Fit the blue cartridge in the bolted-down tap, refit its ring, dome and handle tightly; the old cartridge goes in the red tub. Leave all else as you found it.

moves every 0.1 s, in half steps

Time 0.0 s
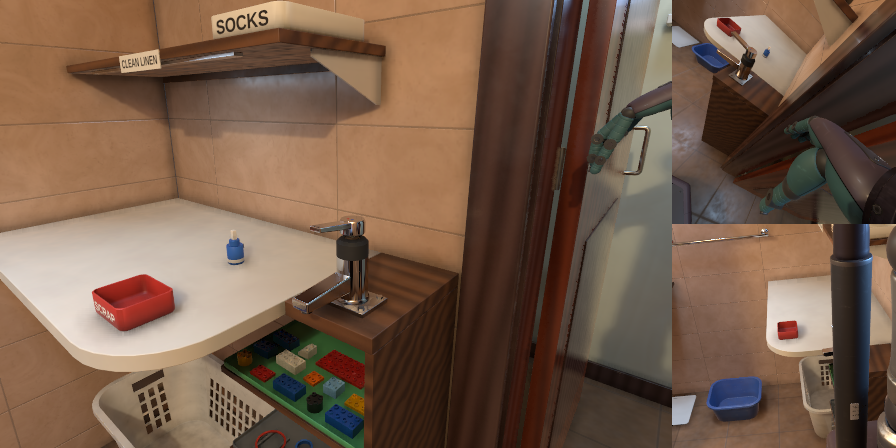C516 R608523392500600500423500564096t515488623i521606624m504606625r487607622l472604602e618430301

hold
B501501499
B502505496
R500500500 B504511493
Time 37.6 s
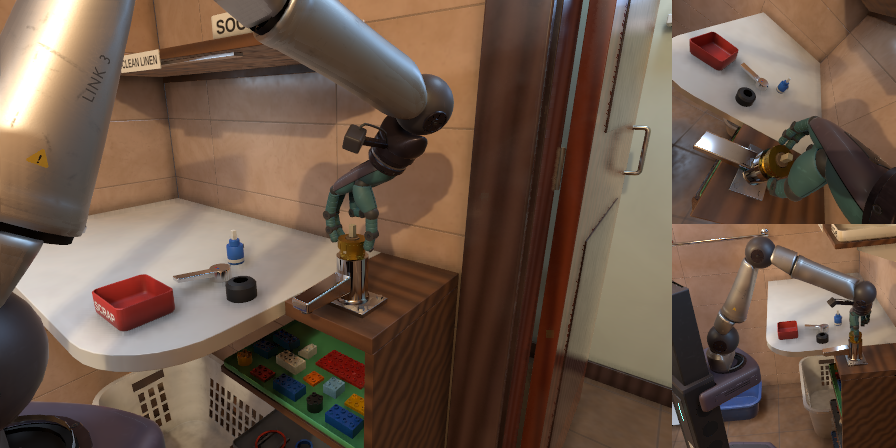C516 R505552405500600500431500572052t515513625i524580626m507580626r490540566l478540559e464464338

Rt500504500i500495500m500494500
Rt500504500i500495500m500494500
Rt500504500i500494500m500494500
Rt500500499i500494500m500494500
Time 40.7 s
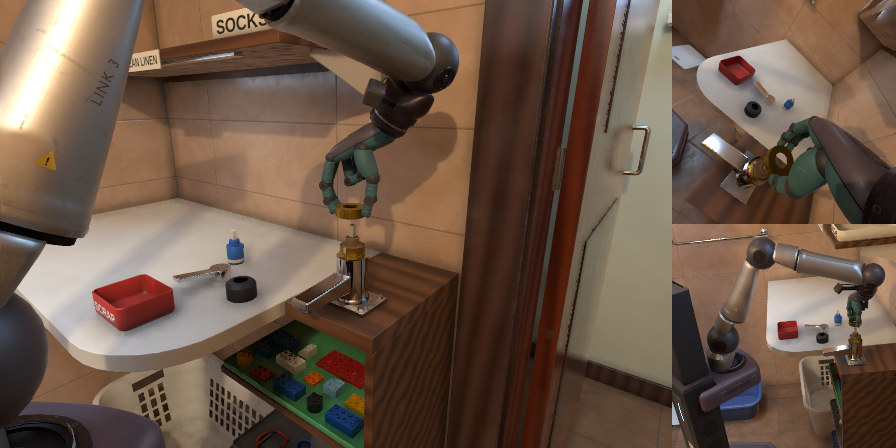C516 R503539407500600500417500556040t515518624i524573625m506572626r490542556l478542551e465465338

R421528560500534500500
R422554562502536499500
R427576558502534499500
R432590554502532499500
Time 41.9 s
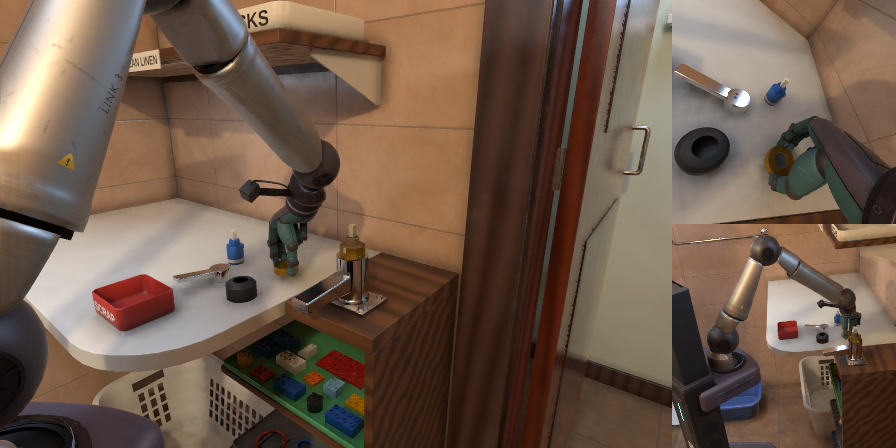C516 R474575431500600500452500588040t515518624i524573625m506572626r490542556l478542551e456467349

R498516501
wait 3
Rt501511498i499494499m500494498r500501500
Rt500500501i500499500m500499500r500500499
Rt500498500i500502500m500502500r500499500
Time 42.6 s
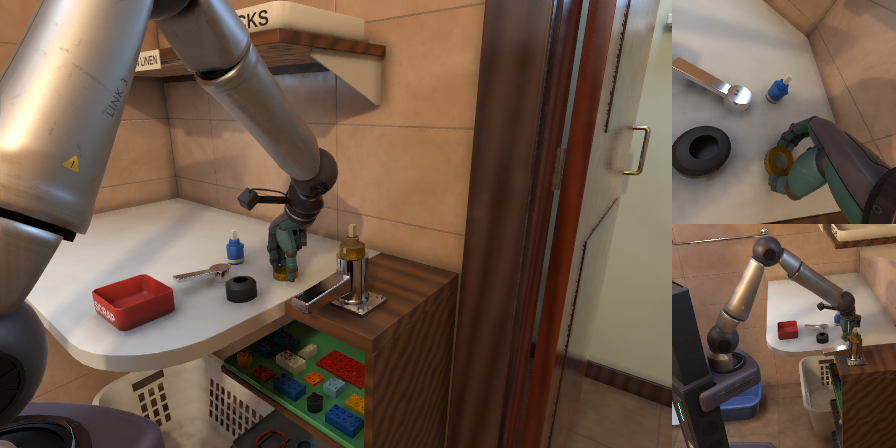C516 R473577431500600500453500588042t515516625i524573626m506573626r490542556l478542551e457468350

Rt500497500i500505500m500505500r500499500
Rt500497499i500505500m500505500
Rr500501500
Rt500499500m500503500
hold
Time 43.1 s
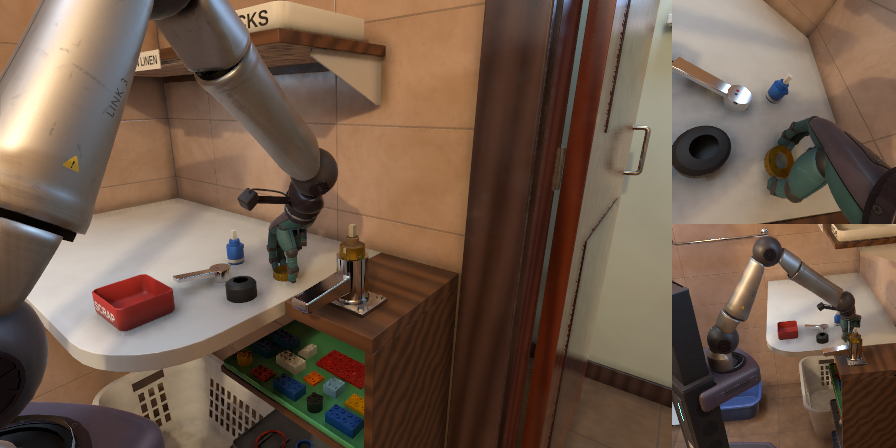C516 R473577431500600500453500588050t515513624i524578626m506578625r490542556l478542551e457468350

R499490498
R499472498
R499456498i500501500m500501500r500499502l500499501
R499450498t500501500r500499504l500498503
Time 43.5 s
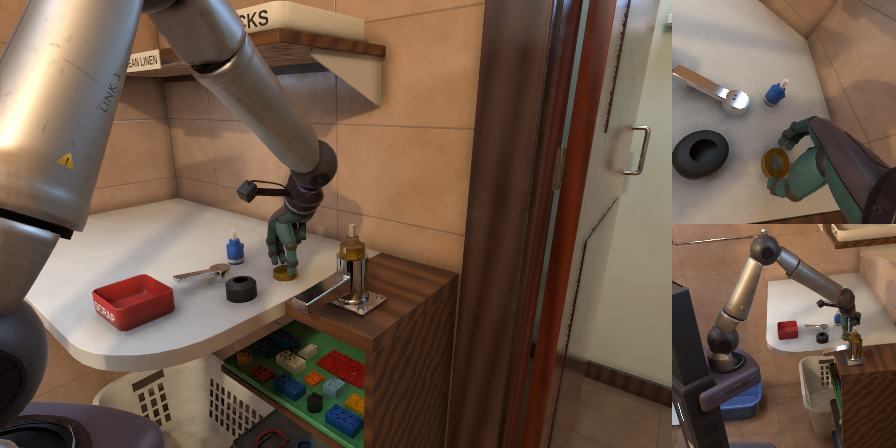C516 R473572431500600500453500588051t515513624i524578626m506579625r490541557l478541552e456467349

R501458497l501498506
Rm500499500r500499507l500499504
R499488498t500501500l500500503
Rl500500502
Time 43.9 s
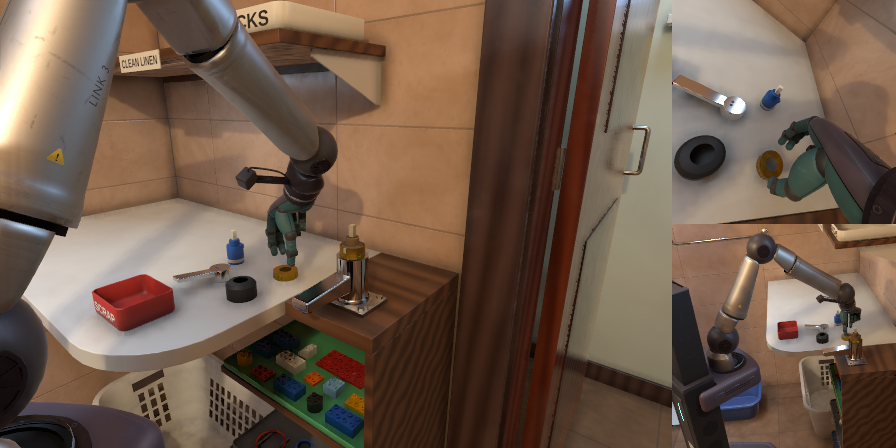C516 R473568431500600500453500588050t515514624i524579626m506579625r490540564l478540557e454465347

Rr500500502
hold
Rr500500501l501500501
Rt500498501i499504501m500496498
Rt500489501i496513501m499480488
Rt500480500i494521500m499467468l500499501
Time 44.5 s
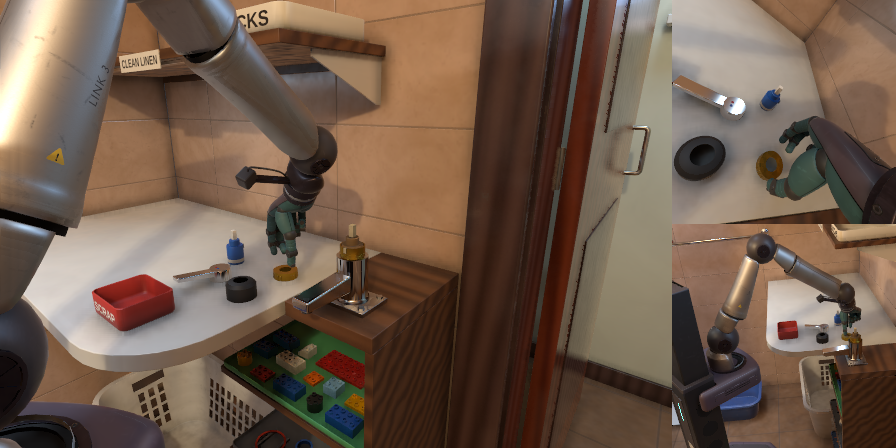C516 R473568431500600500453500588053t515509625i522587627m506566619r490540566l479540559e454465347

Rt500477498i494522497m500471458
Ri494514497m501484466
Rt500491498m501496479
hold
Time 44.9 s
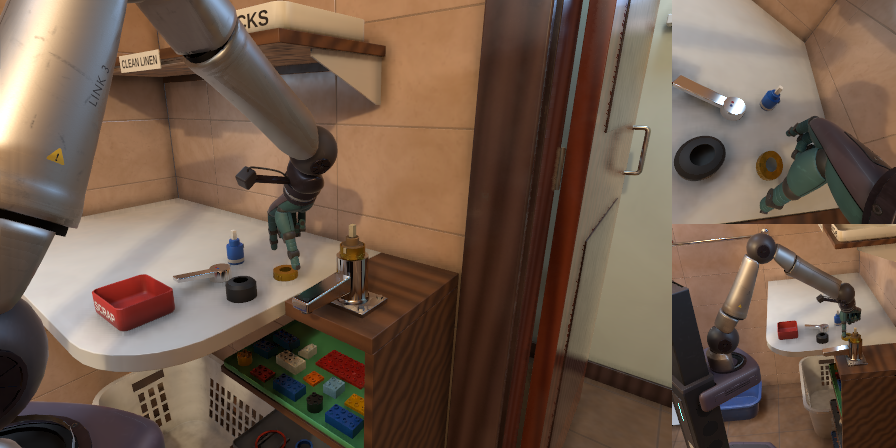C516 R473568431500600500453500588071t515488623i515605624m506543577r490540566l478539559e454465347

Rm500500495
R503496497t500505501i500494501
R510480489500496500500t500511501i500488501
R522458480501492502500t500513501i500487501
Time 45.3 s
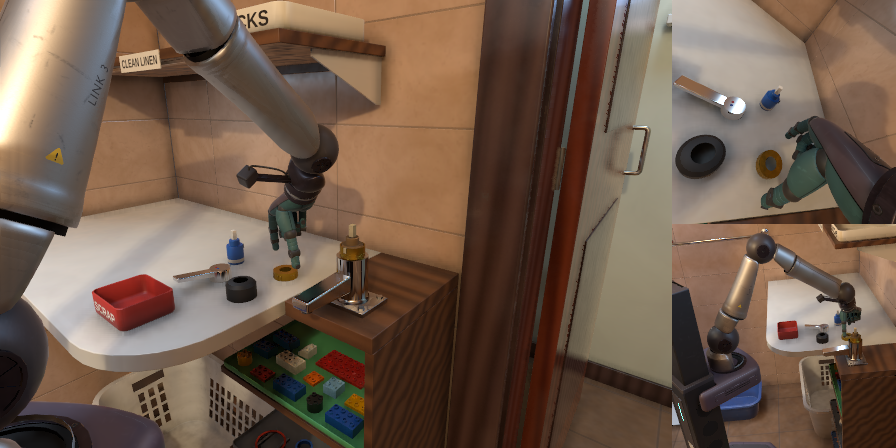C516 R474567431500600500452500588059t515495624i515596625m506543574r490540566l478539559e454465347

R538428468503488501500t500513500i500487500e506484465
R552406458503484503500t500512500i500487500
R559392450503482503500t500513500i500487500
R562388447503480503500t500514500i500487500
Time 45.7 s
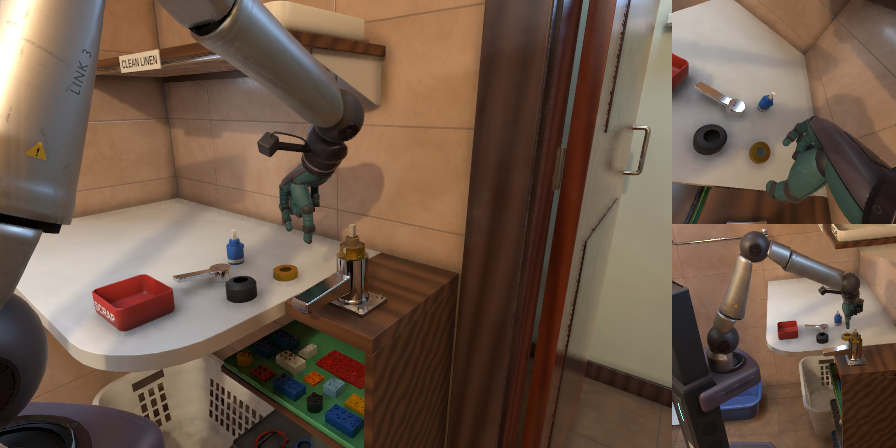C516 R482552424499600502444497583036t515511624i515580625m506543574r490540566l478539559e454462340

R570398439504476505500t500512500i500488500
R581414430504474505500t500510500i500488500
R592442421505470507500t500509500i500493500
R597468417505468507500t500509500i500495500
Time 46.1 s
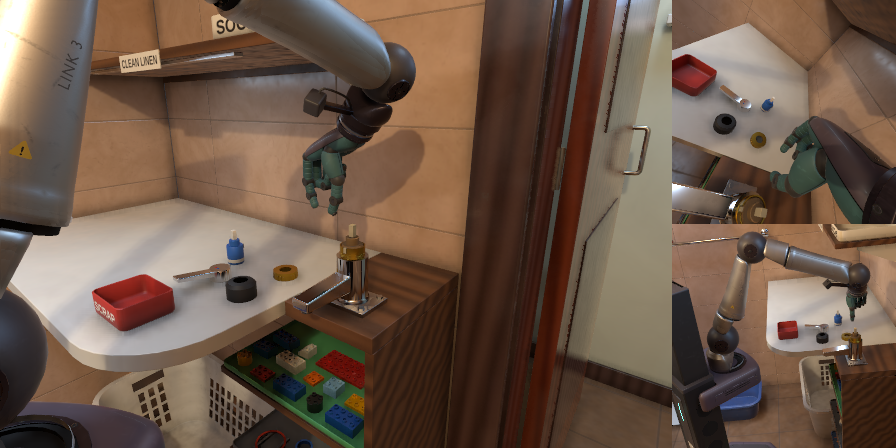C516 R495539413496600505433494574017t515523624i515568625m506543574r490540566l478539559e457461336

R585496429505472507500t500501500i500497500
R564510446504480505500t501506498i501489498m500501498r500500499l500501499
R536512467503488503500t500502499i500497499m500501500r500501500l501500500
Rt501511498i501491498m500500498r500501498l501500499
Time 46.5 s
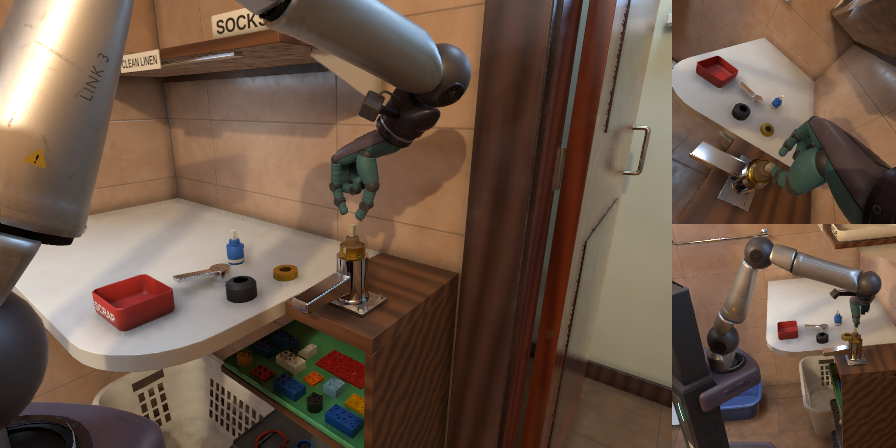C516 R505540405492600506425490566009t515528623i516561624m506544573r490540565l479539559e465464337

Rt500499501i500501501m500500501r500500501l500500501
Rt501506499i501493499m500500499r500500499l500500499
Rt499496501i499506501m500500502r500500501l500500501
hold
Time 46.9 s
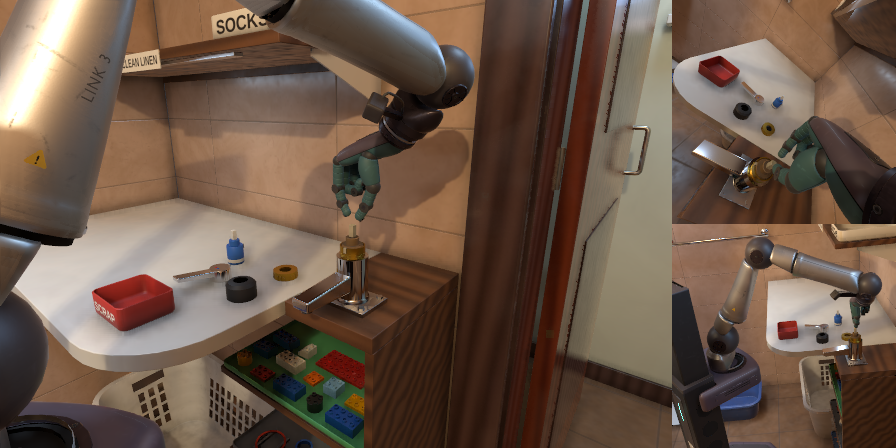C516 R505540405492600506425490565006t516531623i516560624m506544573r490540565l479539559e466464337

R499506498r500500501
R499520498500498500500e511504500
R499532498500496500500
R499538498
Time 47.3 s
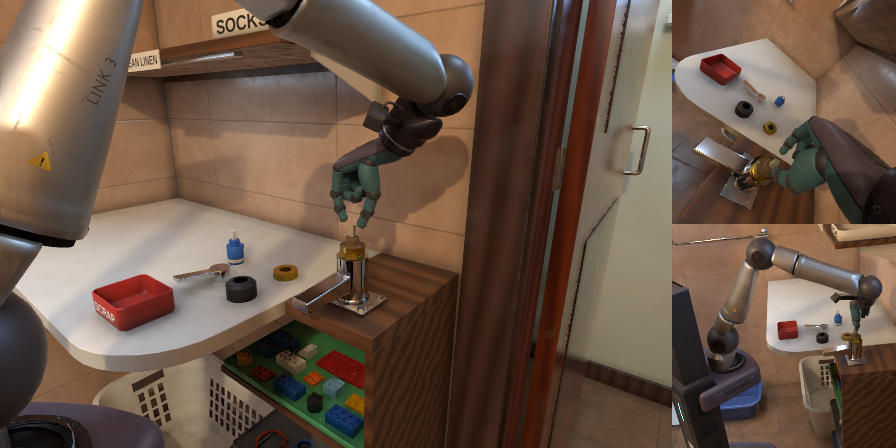C516 R505544405492600506424490564011t515528624i515565625m506544575r490540566l479539560e467465337

R498532496
hold
hold
R499500498
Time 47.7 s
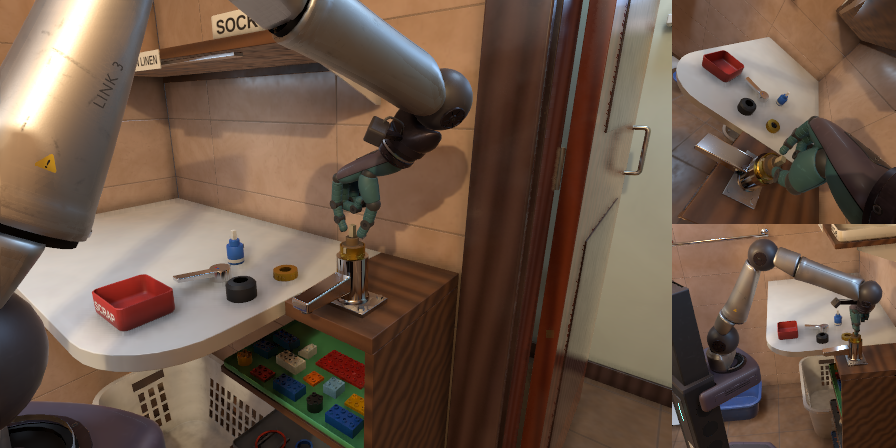C516 R505547405492600506424490564011t515528624i515565625m506544575r490540566l479539560e468466338

Rt500505500i500497500
hold
Ri500497500
Rt500504500i500496500
